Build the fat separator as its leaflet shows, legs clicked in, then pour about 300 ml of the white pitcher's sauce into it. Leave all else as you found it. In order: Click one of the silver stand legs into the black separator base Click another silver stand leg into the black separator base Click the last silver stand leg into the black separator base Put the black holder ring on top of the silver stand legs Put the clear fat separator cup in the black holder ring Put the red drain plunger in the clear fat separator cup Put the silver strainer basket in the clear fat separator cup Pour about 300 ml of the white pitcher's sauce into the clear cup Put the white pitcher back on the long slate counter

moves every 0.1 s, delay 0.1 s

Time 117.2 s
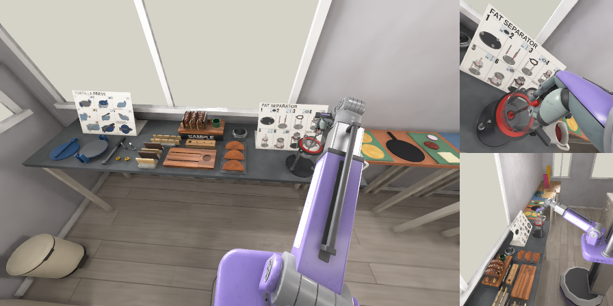C549 R613631396500600499522501597008t515535622i524556621m506559623r492529566l482531558e600589347 E505548

R500489499t500495500i500505501m500505500r501500500l501500501
R499480500501500500500t500492500i500510501m500508500r500500505l500501504
R492475504504500498500t500489500i500512501m500511500r499501507l500501508
R482476510508499497500t500489500i500514500m500512500r499501507l500500505
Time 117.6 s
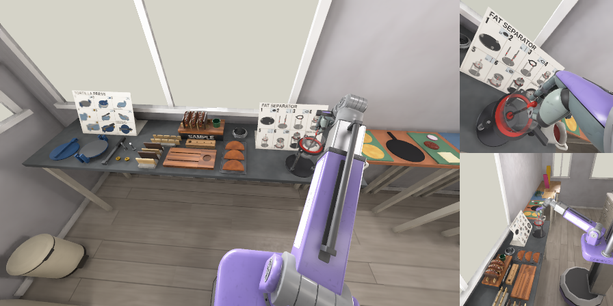C549 R612626396500600500522500597020t515529622i524563623m507565623r492530569l482531561e598584347 E505548

R468484517512497496500t500488500i500514500m500512500r499501507l500500506
R459493522515496495500t500488500i500513500m500511500l500500504
R453502524516495495500t500488500i500512500m500511500r500501503l500501504
R452508524516495496500t500488500i500512500m500511500
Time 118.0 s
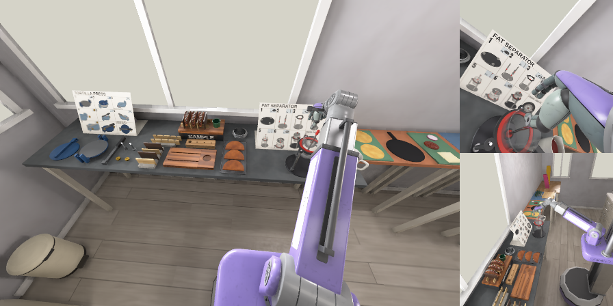C549 R599621404506598517518482597050t515515622i524579623m507580623r491531577l482531568e585587346 E505548

R451514525515494497500t500489500i500511499m500511500l500501502
R452517525513493498500t500489500i500511498m500511500l500501502
R453519525511493499500t500489500i500510498m500512500
R454521526508493499500t500488500i500510497m500512500
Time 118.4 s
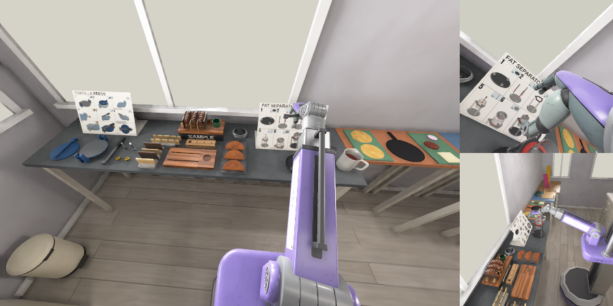C549 R579626415508593536509463593077t515501622i524593622m507593623r492532578l482532570e570598348 E505548

R456523526506493499500t500491500i500509498m500510500
R457524526504493500500t500494500
R458525527502492500500
R458526527501492500500
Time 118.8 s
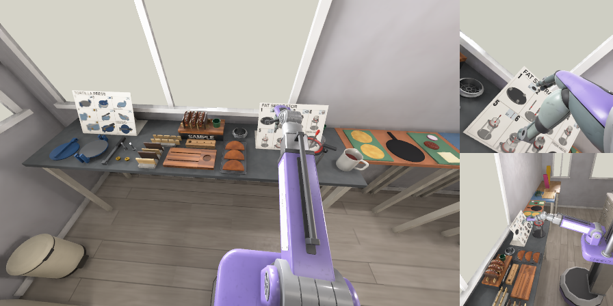C549 R561636426505590543500457590093t515490622i524603619m507605623r492532578l482532570e559607356 E505548

R460527528501492500500
R461528528500493500500
R463529530498493500500
R464530531495493500500
